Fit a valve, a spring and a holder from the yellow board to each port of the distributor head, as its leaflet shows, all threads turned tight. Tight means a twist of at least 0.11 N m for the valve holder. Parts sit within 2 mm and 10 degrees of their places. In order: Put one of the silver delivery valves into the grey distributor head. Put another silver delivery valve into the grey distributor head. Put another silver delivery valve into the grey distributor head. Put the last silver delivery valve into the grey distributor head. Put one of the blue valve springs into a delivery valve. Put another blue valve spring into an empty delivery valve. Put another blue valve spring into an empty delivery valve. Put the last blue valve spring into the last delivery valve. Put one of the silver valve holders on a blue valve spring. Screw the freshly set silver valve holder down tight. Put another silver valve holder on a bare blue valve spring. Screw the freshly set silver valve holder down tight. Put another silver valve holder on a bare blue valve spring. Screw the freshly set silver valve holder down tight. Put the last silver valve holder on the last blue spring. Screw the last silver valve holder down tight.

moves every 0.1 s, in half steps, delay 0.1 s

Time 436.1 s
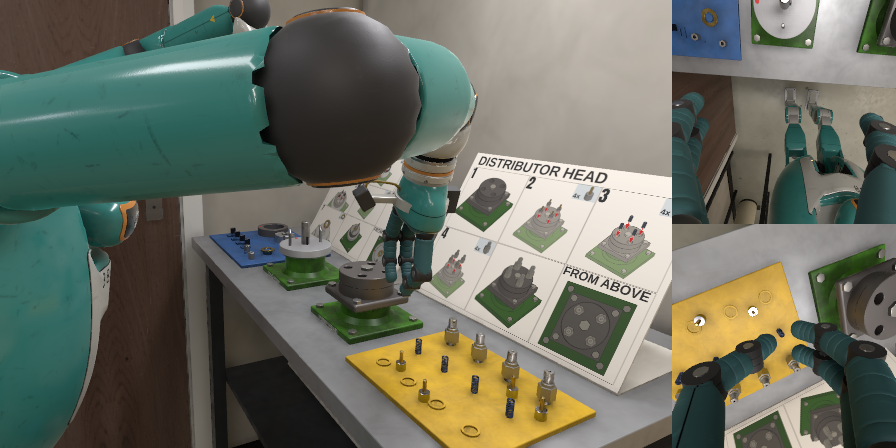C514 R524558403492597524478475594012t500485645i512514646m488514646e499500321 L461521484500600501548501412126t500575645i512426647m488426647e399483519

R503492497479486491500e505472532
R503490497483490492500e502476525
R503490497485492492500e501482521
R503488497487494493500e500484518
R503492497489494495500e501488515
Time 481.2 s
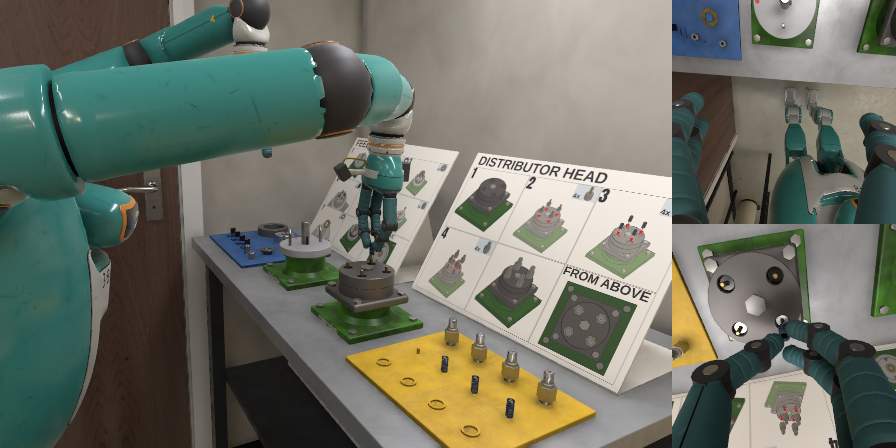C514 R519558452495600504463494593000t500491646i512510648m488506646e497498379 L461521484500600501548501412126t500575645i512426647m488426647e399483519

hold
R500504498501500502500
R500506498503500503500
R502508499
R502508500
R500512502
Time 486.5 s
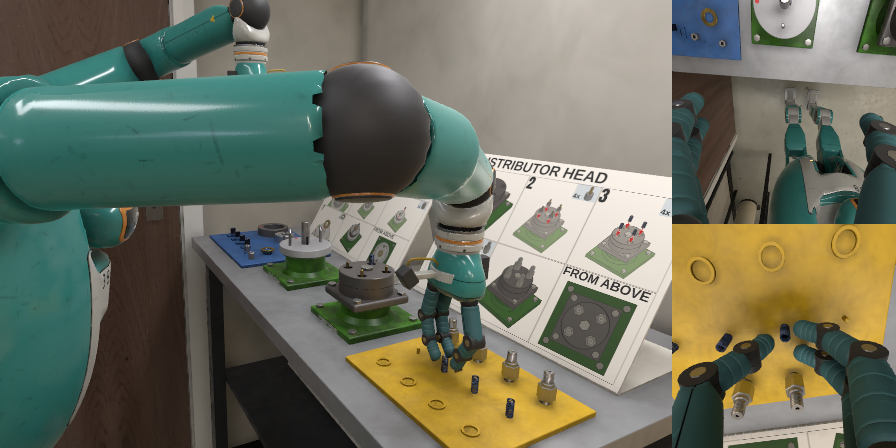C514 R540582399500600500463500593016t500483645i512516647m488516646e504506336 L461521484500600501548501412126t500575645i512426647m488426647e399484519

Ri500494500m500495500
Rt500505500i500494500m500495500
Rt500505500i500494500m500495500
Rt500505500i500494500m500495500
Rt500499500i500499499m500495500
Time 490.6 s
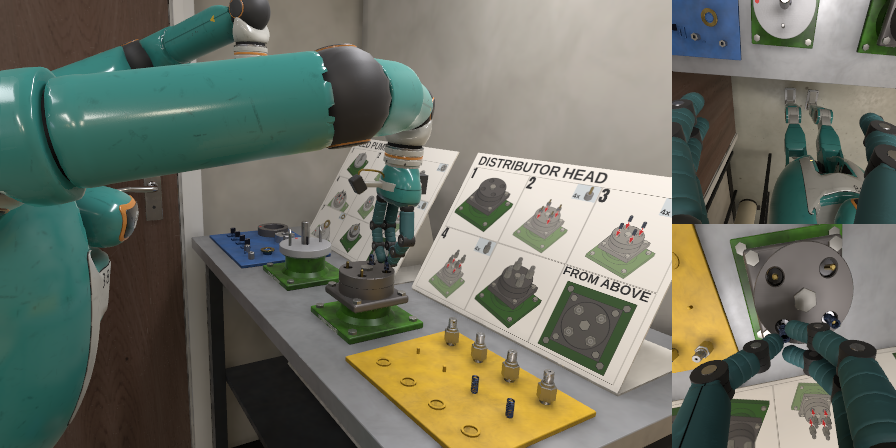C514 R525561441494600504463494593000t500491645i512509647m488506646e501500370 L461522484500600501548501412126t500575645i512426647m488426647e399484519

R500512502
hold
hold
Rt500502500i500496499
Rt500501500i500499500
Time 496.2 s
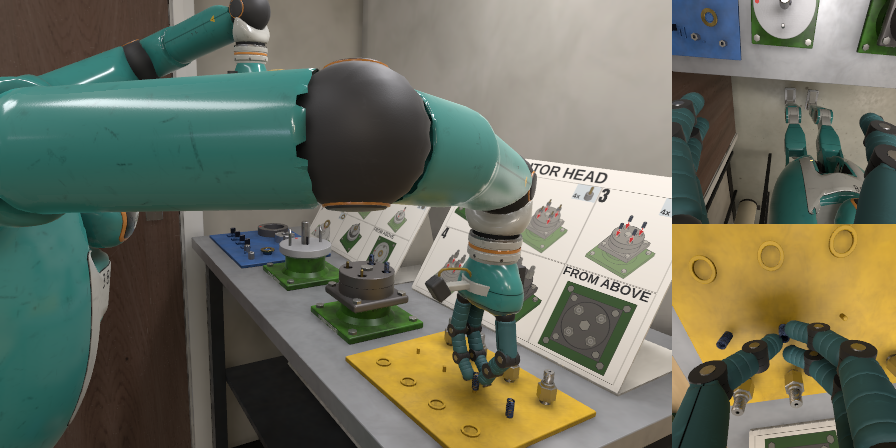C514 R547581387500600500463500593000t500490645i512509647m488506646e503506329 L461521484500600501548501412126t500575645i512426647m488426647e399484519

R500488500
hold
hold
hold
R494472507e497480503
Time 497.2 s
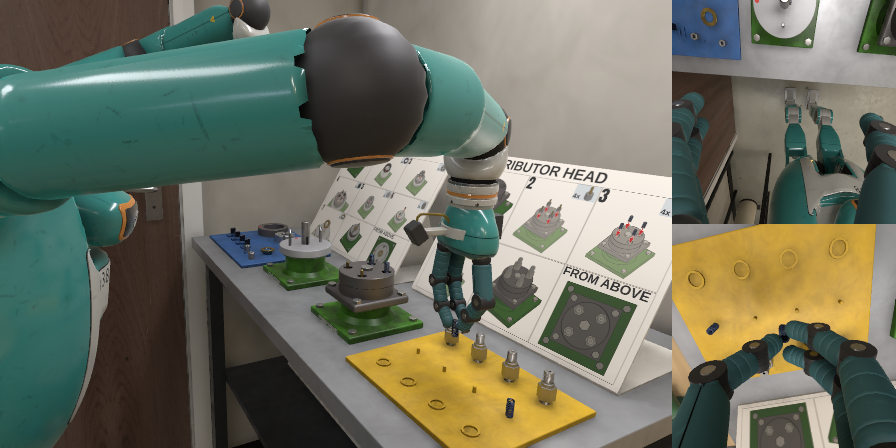C514 R540566397500600500465500594000t500490645i512509647m488506646e502500332 L461522484500600500548501412126t500575645i512426647m488426647e399483519

R444462579503510505500e503478550
R444466581503510505500
R444472581501510502500
R443478583503510503500
R445486584503508505500
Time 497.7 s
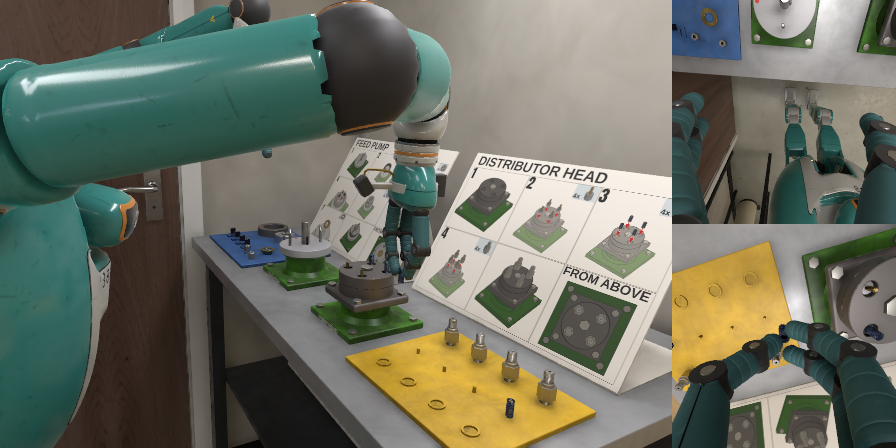C514 R525557419497600502474497597000t500490645i512509647m488506646e503495346 L461522484500600501548501412126t500575645i512426647m488426647e399483519

R449496578503508505500e496496563
R459506562501506502500
R472514541502504500500
R485510519
hold
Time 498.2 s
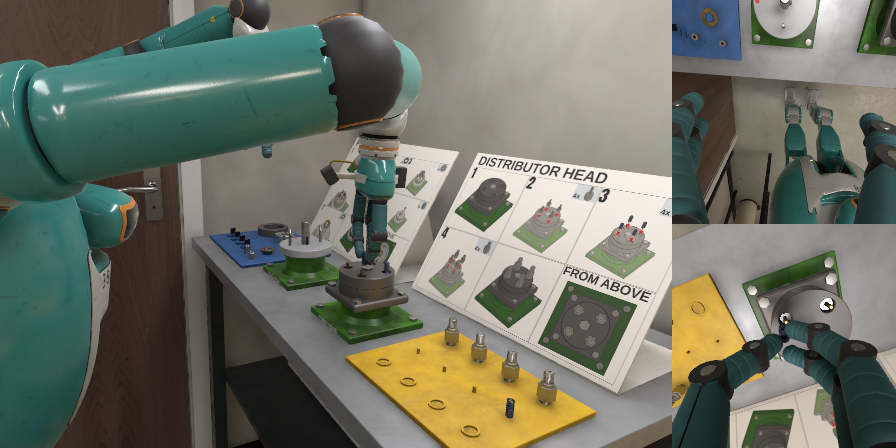C514 R515558436496600504480495598000t500490645i512509647m488506646e502495360 L461522484500600500548501412126t500575645i512426647m488426647e399484519

hold
hold
R501506502
R503510503500500502500
R502510500
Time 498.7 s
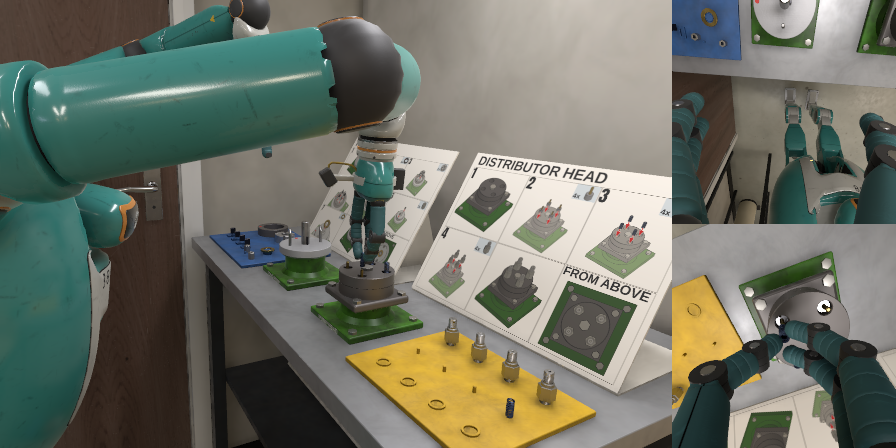C514 R515559436495600505480494598000t500490645i512509647m488506646e502496360 L461521484500600501548501412126t500575645i512426647m488426647e399484519

R500508500
R500510500
R500512500
R500514500
R500514500
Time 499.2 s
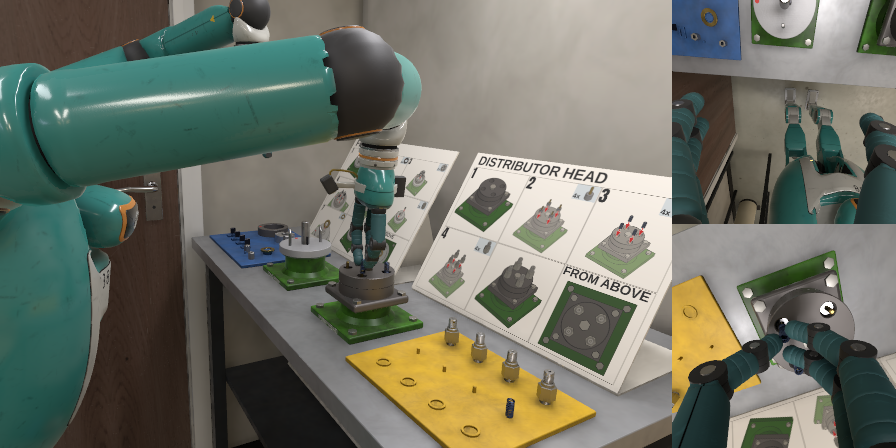C514 R515561436495600505480494598000t500490645i512509647m488506646e502497361 L461522484500600501548501412126t500575645i512426647m488426647e399484519

R500510500
hold
hold
Rt500502500
Rt500501500i500499500
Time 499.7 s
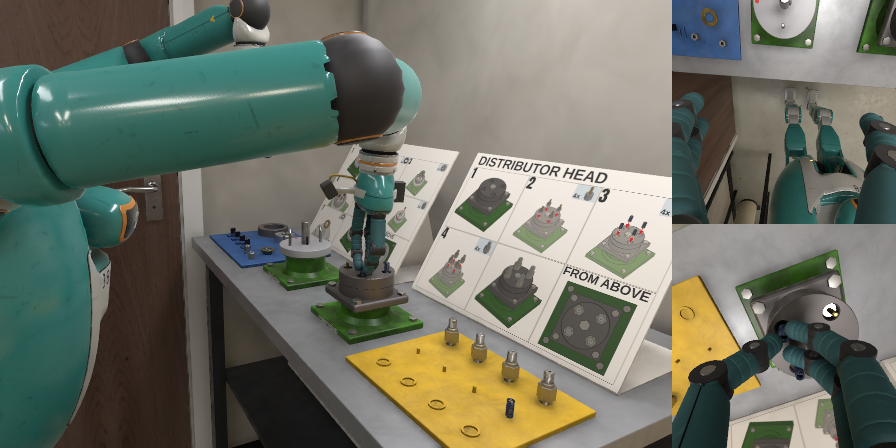C514 R515563436495600505480494598000t500490645i512509647m488506646e502498361 L461521484500600501548501412126t500575645i512426647m488426647e399484519

Rt500499500i500501500m500501500
Rt500498499i500502500m500503500
Rt500496499i500503499m500504500
Rt500495500i500504500m500505500
Ri500505500m500506501
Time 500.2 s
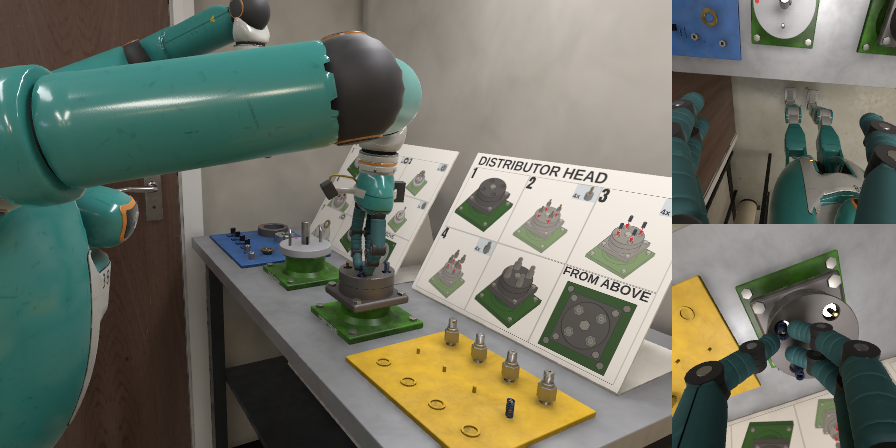C514 R515563436495600505480494598006t500487645i512511647m488509645e502498361 L461522484500600501548501412126t500575645i512426647m488426647e399484519

Rm500506501
hold
Rt500499500
R501496496
R509480486
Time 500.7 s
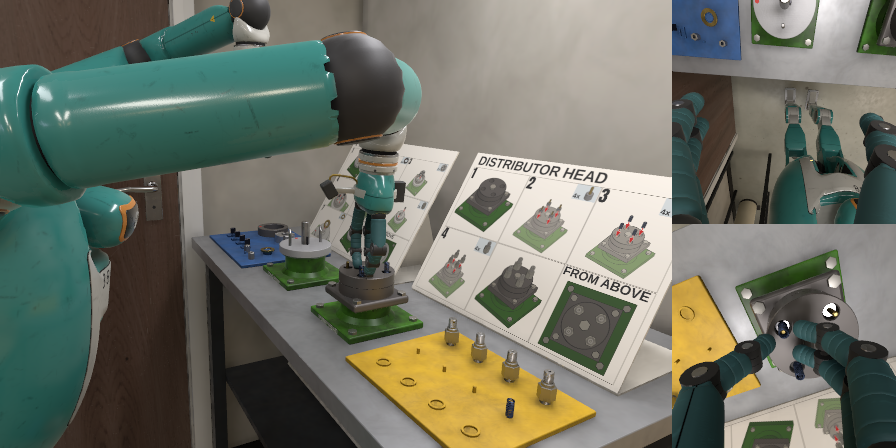C514 R515563436495600505480494598014t500484645i512516647m488515646e502498361 L461522484500600501548501412126t500575645i512426647m488426647e399484519

R519466470
R535474447
R548492425500498500500e504492439
R555506414499494498500e503498435
R555510414499492498500e501500436
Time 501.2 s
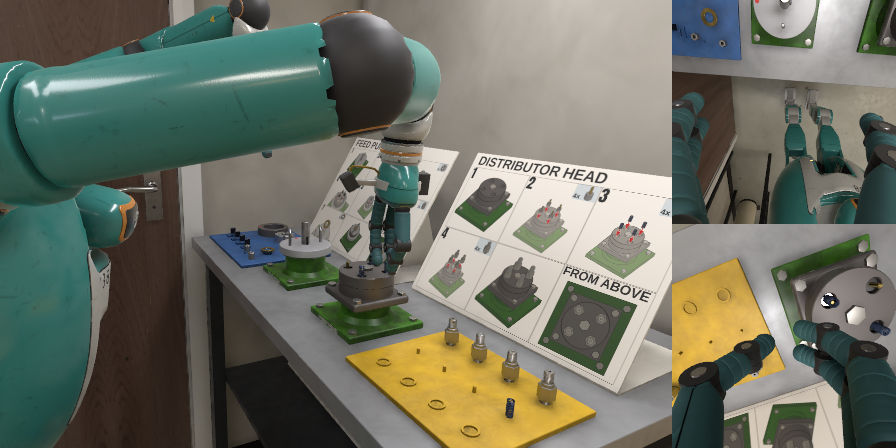C514 R523558423495600505479494598015t500484645i512516647m488515646e503496351 L461522484500600500548501412126t500575645i512426647m488426647e399484519

R555516416497492497500
R555518416497492497500
R555520416497492497500
R555522416497492495500
R555524416499492496500e492506455
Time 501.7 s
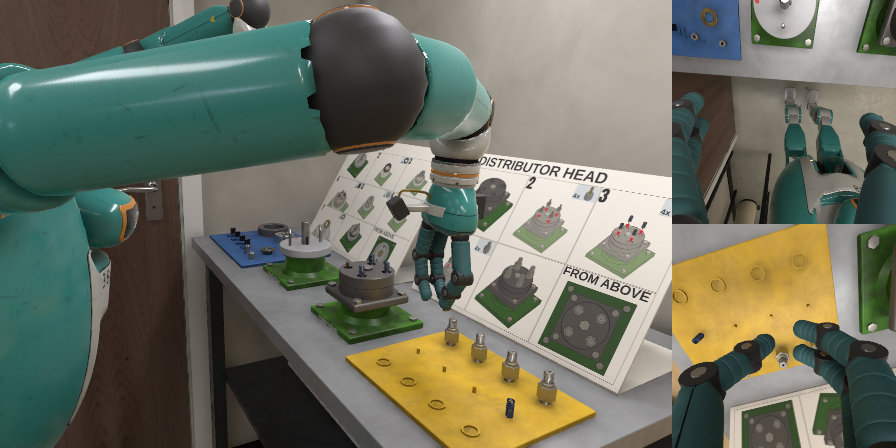C514 R537563400497600502471497596015t500484645i512516647m488515646e503498336 L461521484500600500548501412126t500575645i512426647m488426647e399484519

R555522416499492498500
R554522418499492498500
R551526422497492497500
R541528440
R526530461499498498500
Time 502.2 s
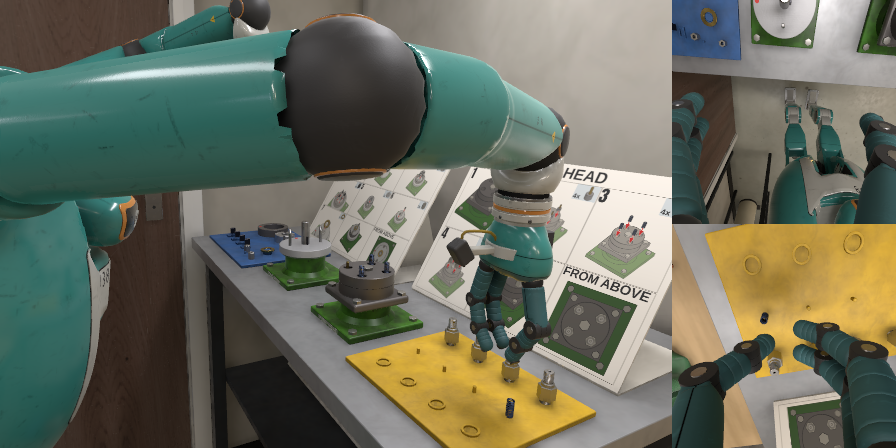C514 R551569378499600500464500593015t500484645i512516647m488515646e501501325 L461522484500600500548501412126t500575645i512426647m488426647e399483519

R513522480
hold
hold
hold
R498512501
R498524501
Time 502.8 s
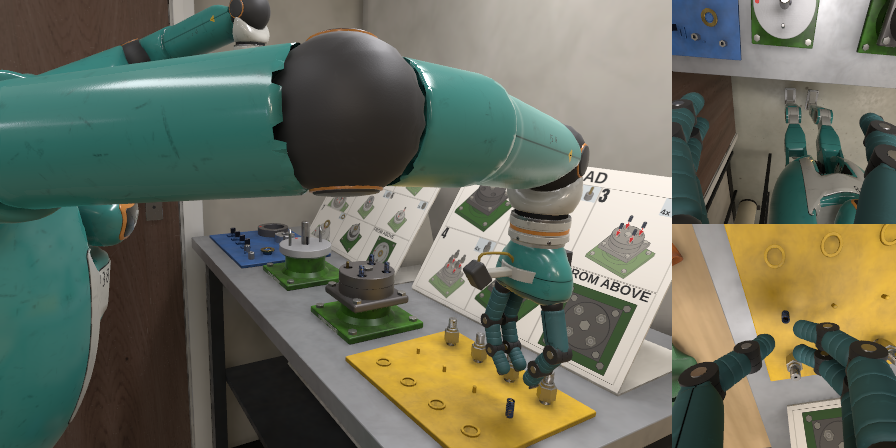C514 R554573374500600500464500593015t500484645i512516647m488515646e500503323 L461521484500600501548501412126t500575645i512426647m488426647e399483519

R498534501
R500536502e501508502
R500532502
R500524502
R500512500
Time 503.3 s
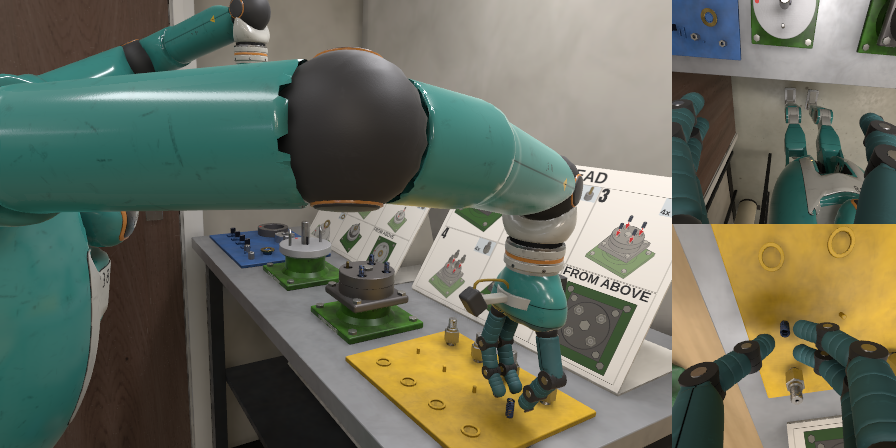C514 R553581374500600500463500593015t500484645i512516647m488515646e501506324 L461522484500600500548501412126t500575645i512426647m488426647e399484519

hold
hold
Rt500504500i500495500m500496500
Rt500505500i500494500m500495500
hold
Rt500505500i500494499m500495500
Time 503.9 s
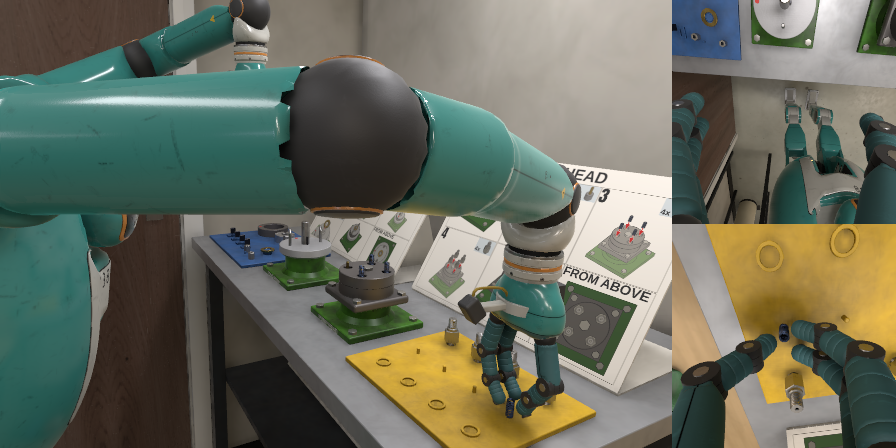C514 R553582374500600500463500593010t500486645i512513647m488513647e501506324 L461522484500600501548501412126t500575645i512426647m488426647e399483519

Rt500505500i500494500m500495500
Rt500505500i500494500m500495500
Rt500501500i500498500m500499500
Rt500503498i500496498m500499499
Ri500496497
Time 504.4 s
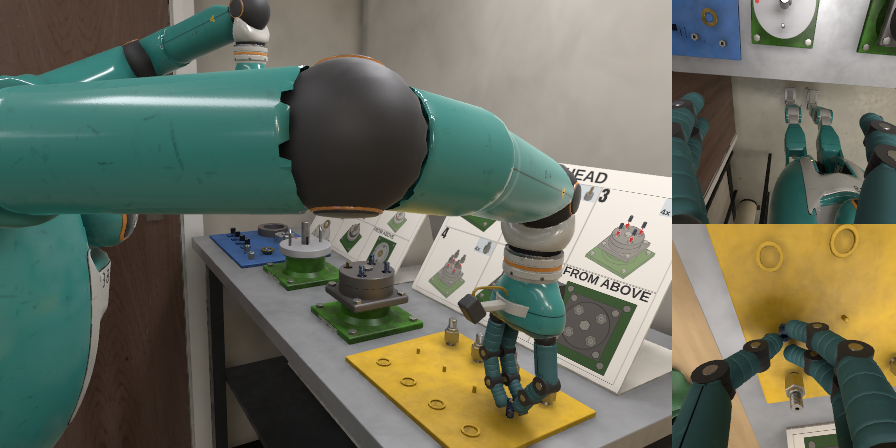C514 R553582374500600500464500593001t500490646i512509648m488506647e501506324 L461521484500600501548501412126t500575645i512426647m488426647e399483519

Rt500506498i500494497m500497499
R500498500i500494498
R500494500
R500490500
R500484500
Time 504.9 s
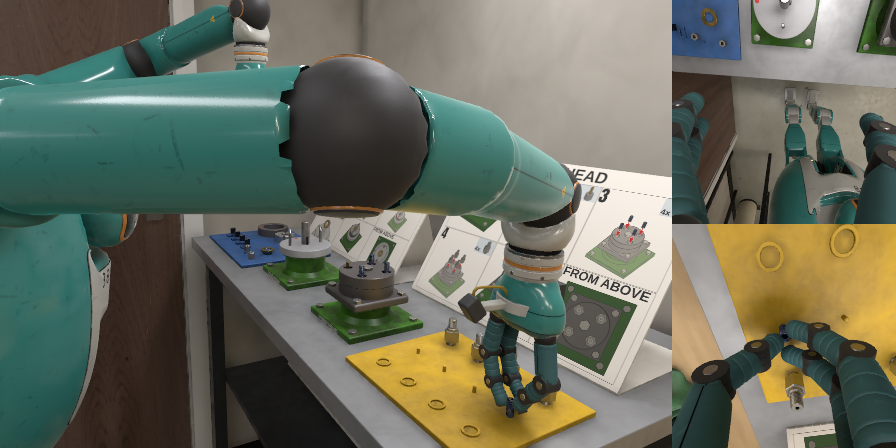C514 R553582374500600499464500593000t500492646i512510648m488504646e501506324 L461522484500600500548501412126t500575645i512426647m488426647e399483519

R500482500
R500488500
hold
R500498500
hold
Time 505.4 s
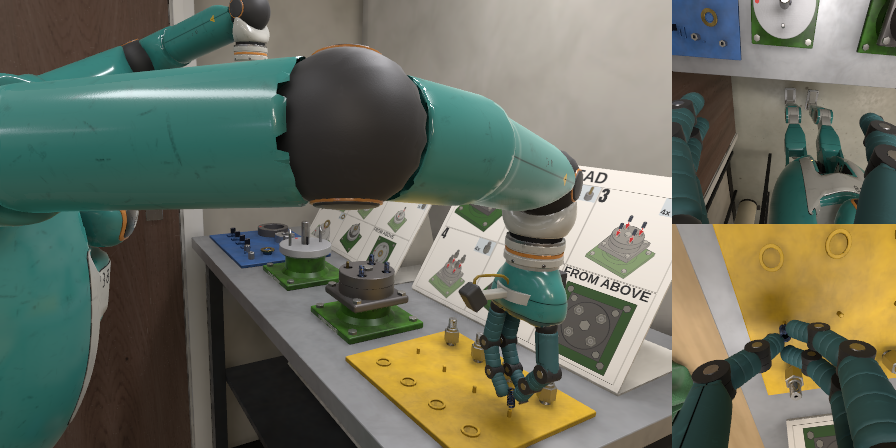C514 R553579374500600500464500593000t500492646i512510648m488504645e501505324 L461522484500600501548501412126t500575645i512426647m488426647e399483519

hold
hold
R496474509
R487448522
R471444547
R453460569t500503499
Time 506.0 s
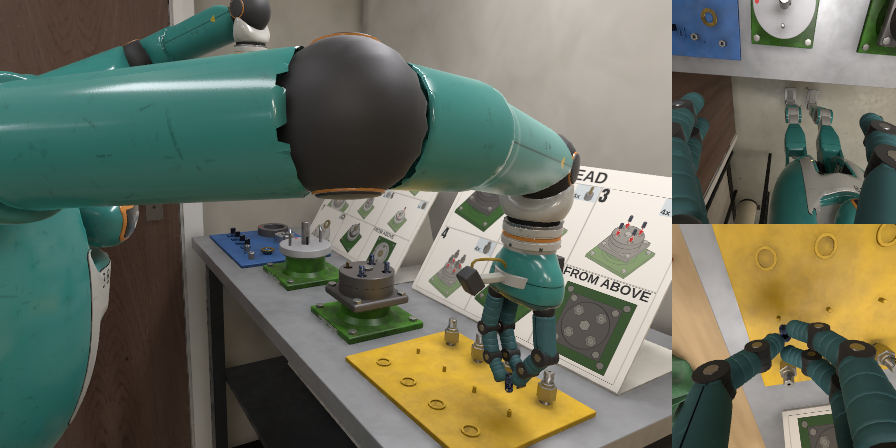C514 R552573376500600500464500593000t500492646i512510648m488504645e501503324 L461521484500600501548501412126t500575645i512426647m488426647e399483519

R445470584501498502500e506482536
R444474588e506482543
R445474586501500502500e507486547
R445476586501500504500e507490549
R444474588503500503500e506490553
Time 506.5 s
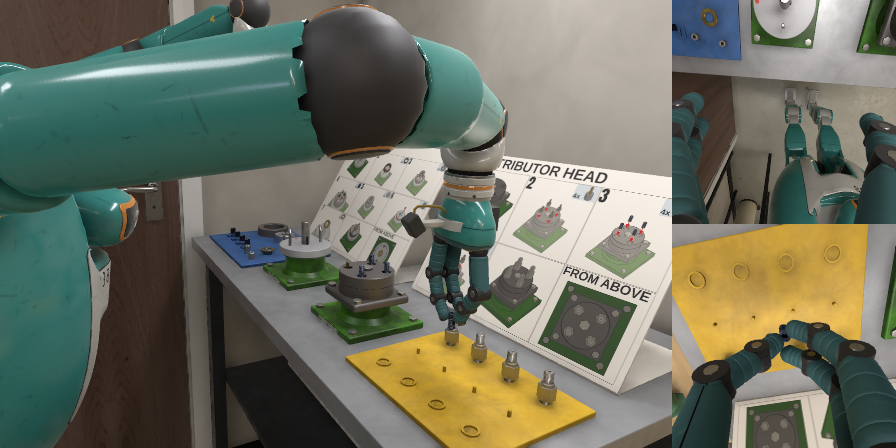C514 R539564398499600501463499593000t500491646i512510648m488504645e502498333 L461522484500600500548501412126t500575645i512426647m488426647e399483519

R445474588503500503500e503490556
R445476586503500503500e500490562
R445478586e499492566
R445482588503500503500e496492569
R443488587
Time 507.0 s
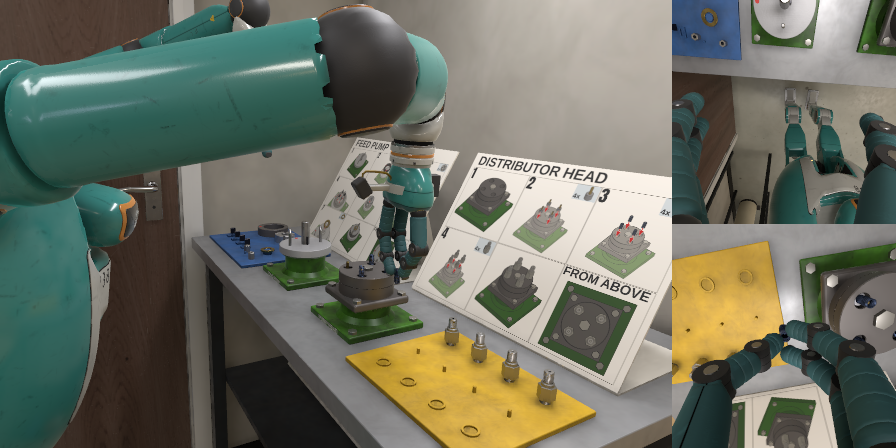C514 R524558422497600503463496593000t500491646i512510648m488504645e503495349 L461521484500600501548501412126t500575645i512426647m488426647e399483519

R445488588503500503500
R448498582
R460508565501500502500
R473514543
R487512522
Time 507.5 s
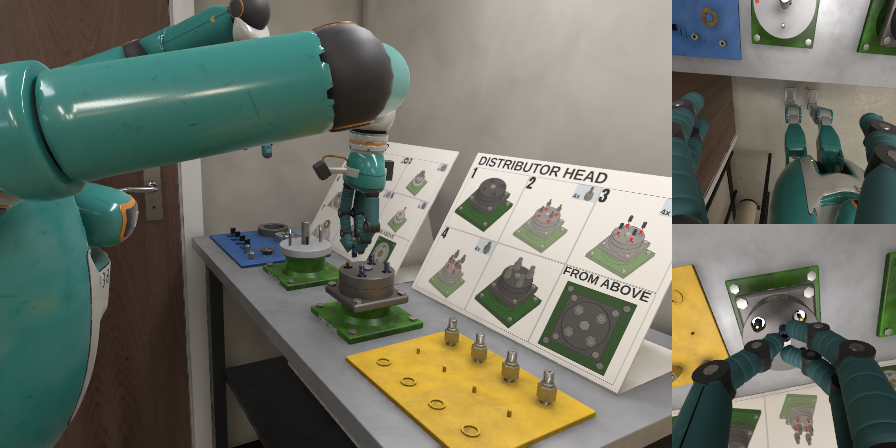C514 R511556443495600504463494593000t500491646i512510648m488504645e500496368 L461522484500600501548501412126t500575645i512426647m488426647e399483519

hold
hold
hold
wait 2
R498504500
R498506500
